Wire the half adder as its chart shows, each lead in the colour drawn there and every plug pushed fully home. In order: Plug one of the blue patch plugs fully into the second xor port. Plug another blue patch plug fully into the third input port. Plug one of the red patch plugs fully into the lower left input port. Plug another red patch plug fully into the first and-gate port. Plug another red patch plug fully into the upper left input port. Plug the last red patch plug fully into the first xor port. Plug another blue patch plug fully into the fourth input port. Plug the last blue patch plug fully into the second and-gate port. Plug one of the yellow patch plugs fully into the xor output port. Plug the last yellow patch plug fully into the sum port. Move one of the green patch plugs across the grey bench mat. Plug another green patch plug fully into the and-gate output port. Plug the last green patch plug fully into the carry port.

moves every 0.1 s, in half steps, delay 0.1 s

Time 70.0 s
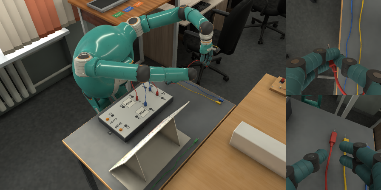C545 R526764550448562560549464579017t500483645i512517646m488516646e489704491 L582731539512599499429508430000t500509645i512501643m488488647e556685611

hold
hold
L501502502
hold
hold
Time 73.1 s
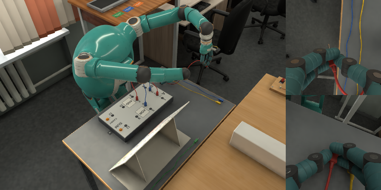C545 R517772559446562557545465582000t500491644i512501643m488511646e489706491 L582732539512599499429508430000t500509645i512501643m488488647e556685611

R498438497492494488500t500518490i500491495m500478490e497426495 L499498498500498500500
R496416488487486485500t500511495i500497499m500481492e491406501 L488500494502494503500e499492491
R494406480485478481500t500506497i500500501m500485493 L478504489503490508500
R493404476484474480500t500507497 L470504484502486511500
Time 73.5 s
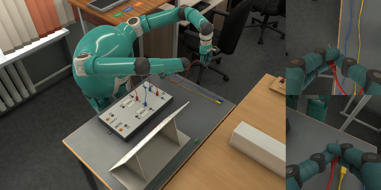C545 R516757557448571548535467588000t500492643i512499643m488512647e488692491 L581732538511599500431508428000t500509645i512501643m488488647e556685611

R493410473486474480500i500499499 L463506482504482512500
R493412473489474481500 L462504480504482512500
R491412472489472481500 L461504478504482512500
R491418470488472479500 L459506480501480512500
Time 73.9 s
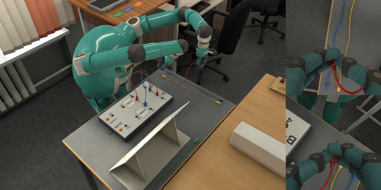C545 R515738551453583530512473595000t500491644i512499643m488512647e483673491 L572733534501600504441504419000t500509645i512501643m488488647e556685606

R489424466490472478500 L460506481501480512500
R487432460492472478500 L460506481502482513500t500491496m500518492
R485440454492472478500 L462504480500482514500
R484448448494472477500 L462504480499482513500
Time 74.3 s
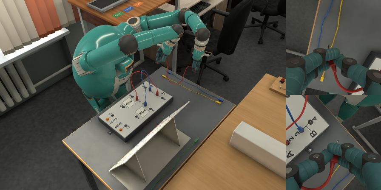C545 R512722542463592514487480597000t500491644i512500643m488512647e475659490 L563734530491600504453500412000t500509645i512501643m488488647e556686601

R481454445497472478500 L460506481499482513500
R477464438497472478500 L460506481499482513500
R476472434497472478500 L461506483499482513500
R476476429499474477500 L461506483499482513500
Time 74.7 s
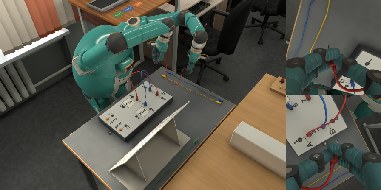C545 R508712529478598505464487592000t500491644i512500643m488512647e464650481 L554735526482598501467495406000t500509645i512501643m488488647e556687599

R472484424501474477500e427486433 L460506481497482514500
R470492418501472477500 L460506481497482514500
R471496416503472476500 L460506481498480511500
R472502417504472478500 L461508483496480512500
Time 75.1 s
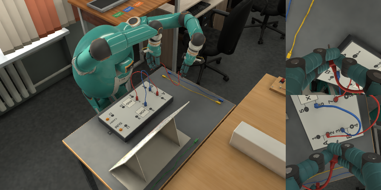C545 R503709511496600503443496582000t500491644i512500643m488512647e448647466 L545736521472596497481491402000t500509645i512501643m488488647e556689598

R472508420505472479500 L461506483496482512500
R474514423507474478500 L461506483496482512500
R474518428510474479500 L461508483495482513500
R477526435510472479500 L461508483494482512500
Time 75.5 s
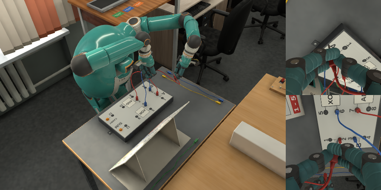C545 R497711494513599509428503569000t500491644i512500643m488512647e429654449 L536737517464593490496488401000t500509645i512501643m488488647e557691598

R483532444510472479500 L461508483494482512500e501504509
R487542453511472480500 L464510483494480512500
R491552462514472481500 L464512483494480512500
R497566478514474481500 L464516483494482512500
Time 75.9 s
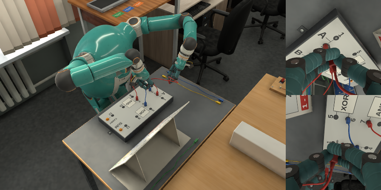C545 R494719482525595521415511552000t500491644i512500643m488512647e412665440 L527739513459589480513483402000t500509645i512501643m488488647e557693600

R502578492514474481500e467540484 L467518484492482510500
R506590501516472481500e483540485 L473530485492482510500
R508592504517474483500t500509496i500498499m500484493e494542485 L479540488492484510500
R507586507516480484500e503542486 L485544489491490511500
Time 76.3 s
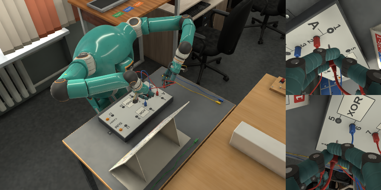C545 R495737481532587537408518536000t500491644i512500643m488512647e405675436 L520745510455584469527480406000t500509645i512501643m488488647e558697602

R508574509515486487500t500512494i500495497m500482491e505540487 L489544491492494510500
R507558510512492489500t500515493i500493497m500479490e509530492 L493536493495498506500
R506540508507496493500t500510496i500498499m500483493 L494524495495500503500
R503520505505500497500t500508497i500499500m500485493 L496512498497500502500
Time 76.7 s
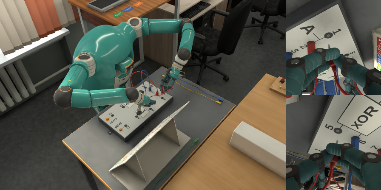C545 R497752483535580549407523529000t500491644i512498642m488512647e407684433 L518753508451579463532477408000t500509645i512501643m488488647e558703604

hold
Ri500499499
hold
hold
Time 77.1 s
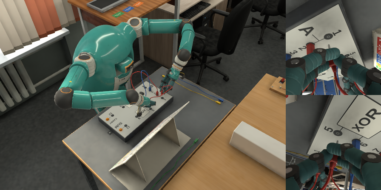C545 R497753483536579550407524529000t500491644i512499643m488511646e407685433 L518754507451578462532476408000t500509645i512501643m488488647e558705604

R502508499 L502510499
R505514497 L502518496
R504516499 L502518496
R503512501 L501514497
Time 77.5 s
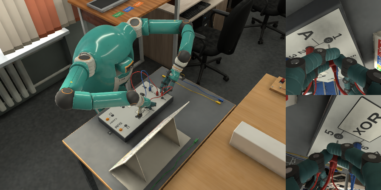C545 R498755483536579550407524530000t500491644i512499643m488511646e408686433 L518756507451579462532476408000t500509645i512501643m488488647e558706603

R500510500 L500510500
R499508498 L500508500
R500508500 L502508499
R500508500 L502510499
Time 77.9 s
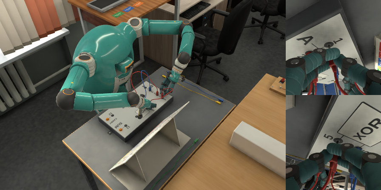C545 R498757483536579550407524529000t500491644i512499643m488511646e409687432 L518759507451579462532476408000t500509645i512501643m488488647e558707603

R500506500 Lt500492496m500518491
Rt500510495i500498499m500484493 Lt500489495i500504498m500520490
R500504500t500513494i500496498m500482492 Lt500485493i500506497m500522489
Rt500516492i500494497m500480491 Lt500482491i500507496m500524488
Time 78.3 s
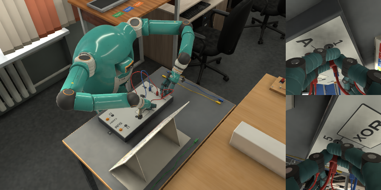C545 R498758483536579550407524530000t500491644i512499642m488511646e409687432 L518759507451578462532476408000t500509645i512502642m488489647e558708603

Rt500518490i500492496m500478489 Lt500479489i500508495m500525486
Rt500522488i500489494m500475487 Lt500476486i500511494m500529484
R498504501t500523487i500489494m500474486 L498506501
R499508503i500489494m500473486 L497510502t500476486i500510494
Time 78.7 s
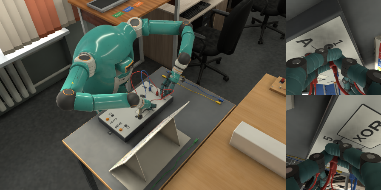C545 R498758483536579550408524530000t500492644i512497642m488511646e409687432 L518759507451578462532476408000t500508645i512504641m488489647e558708603

R499514503 L496514501
R499518503 L496518501
R498518501 L498520501
R496522501 L499522503
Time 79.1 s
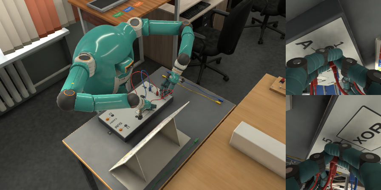C545 R498760483537578550408524530000t500492644i512496642m488511646e409688432 L518761507451578462532475409000t500508644i512504641m488489647e558708603

R497524499 L499526503
R500522500 L498526501
R498520501 L498522501
Rt500525485m500476489 Lt500474484m500525488
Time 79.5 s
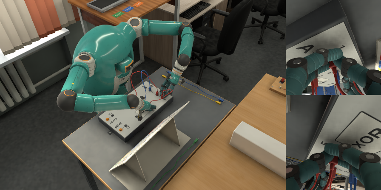C545 R498761483537578550408525530000t500492644i512496642m488511646e409688432 L518762507451578461533475409000t500508644i512504641m488489646e558710603

R500518500 L498520501
R500514500 L498516501
R498512501 L498514501
hold
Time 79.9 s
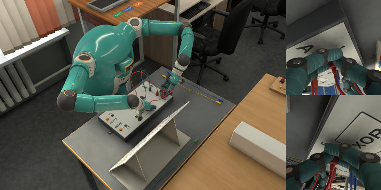C545 R498761483537578550408524530000t500492643i512496642m488511646e410689432 L518762507451578461533475409000t500508644i512504641m488489647e558710603

hold
R498506501t500515492i500494497m500484494 L498508501t500484492i500506497m500516494
R498502501t500503499i500499499m500497499 L498504501t500497499i500501500m500503500
R498502501t500499500i500501500m500501500 L498504501t500501500i500499500m500499500
Rt500498500i500502500m500502500 Lt500502500i500498500m500498500
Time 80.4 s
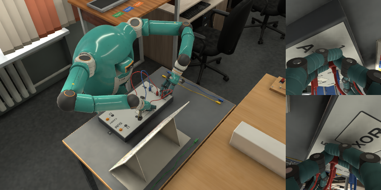C545 R498761483536578550408524530000t500491644i512496642m488512647e409688432 L518762507451578462532476409000t500508644i512504642m488488647e558709603

Rt500497500i500503500m500503500 Lt500503499i500496499m500497499
Rt500496500i500509501m500505499 Lt500505500i500490501m500495499
R501500502t500496500i500514503 Lt500505500i500485503m500495499
R499496498t500496501i500514504m500501500 L501496502t500505501i500486505m500498500
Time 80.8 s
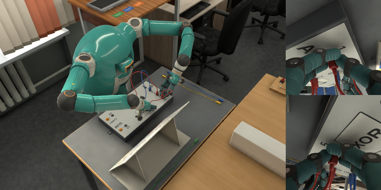C545 R498761483536579550407524530003t500488644i512500642m488515647e409688432 L518762507451579462532476408002t500512644i512500641m488485647e558709603

R486480487498500501500t500497501i500511503 L512480514502500499500i500490504m500501500
R474460477495500503500t500497501i500509503 L523458526505498497500i500494502
R470432484490502507500 L516430530509496492500i500496501
R473410499486504512500i500502501 L502408528511496488500
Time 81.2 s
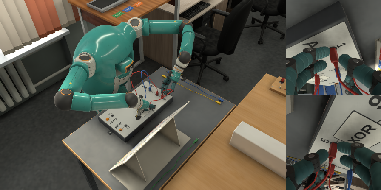C545 R495756480535580549407523529015t500484645i512514646m488517647e405686433 L520758510452580463533477408015t500517645i512486646m488483647e558706606

R477400509485504513500e484452516 L491396523514496485500e493418497
R481400511484506516500 L488396518516496484500e489418488
R480398514484506516500 L487396516516496484500e485422486
R483400514484504516500 L487398516514496485500
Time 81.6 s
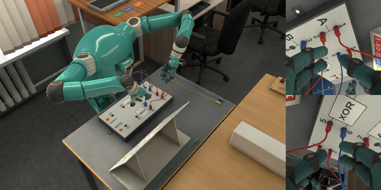C545 R489735481529588538407518530017t500483645i512516647m488516647e400676436 L520736515463588470534482407016t500517645i512484646m488484646e557689606

R485412513487504514500 L487410516514496488500
R486426512488504511500 L489424512512496489500
R491444508491502508500 L493444507509496492500
R495462506495500506500 L495460506507498495500
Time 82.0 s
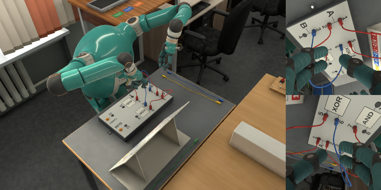C545 R485715484522594527406513532017t500483645i512516647m488516647e403669439 L517716519473594478535488407016t500517645i512484646m488484646e553676603

R497482502498500504500 L497480502503500498500
hold
hold
hold
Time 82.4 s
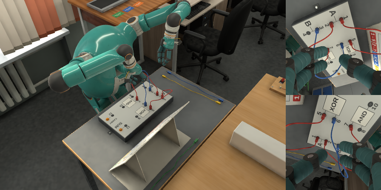C545 R484710485519595525406510532017t500483645i512516647m488516647e405666440 L517710519476595480536490407016t500517645i512484646m488484646e552672601

hold
B500501502
B501504512
B503509529
R504500502 B505513544
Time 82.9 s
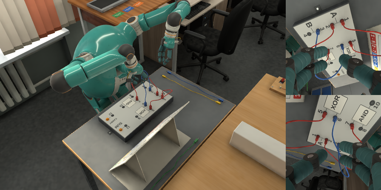C545 R486710486519595525405511530017t500483645i512516647m488516647e407666440 L518710522476595480538490408016t500517645i512484646m488484646e552672604

B505516551
B505515548
B504511535
B502505516
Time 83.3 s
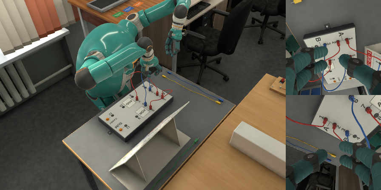C545 R504710501514595527402510516017t500483645i512516647m488516647e431666442 L531710541479595476551490415016t500517645i512484646m488484646e551672625

hold
hold
hold
hold
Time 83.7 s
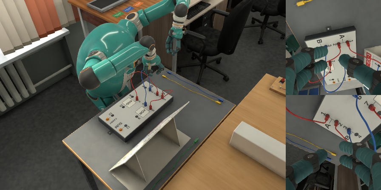C545 R505710501514595528402511515017t500483645i512516647m488516647e436666443 L531710541480595476552490415016t500517645i512484646m488484646e550672629

hold
hold
L500500500
hold
